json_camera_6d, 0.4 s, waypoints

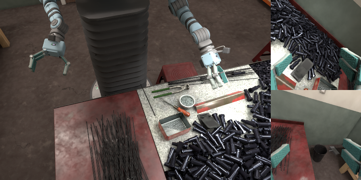R -364 -73 844, -8 94 -34, -98 -14 -16, 120. L 376 -25 873, 38 92 -7, -61 19 -76, 111. Camera 945, -2 -60 -80
{"right": {"position": [-0.364, -0.073, 0.844], "rotation": [0.200, -0.321, -0.926, -0.977, -0.141, -0.162], "gripper": 0.120}, "left": {"position": [0.376, -0.025, 0.873], "rotation": [0.692, -0.333, -0.640, -0.614, 0.194, -0.765], "gripper": 0.111}}

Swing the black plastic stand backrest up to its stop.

{"right": {"position": [-0.364, -0.073, 0.844], "rotation": [0.200, -0.322, -0.925, -0.977, -0.141, -0.162], "gripper": 0.120}, "left": {"position": [0.376, -0.003, 0.844], "rotation": [0.889, -0.225, -0.399, -0.324, 0.307, -0.895], "gripper": 0.108}}
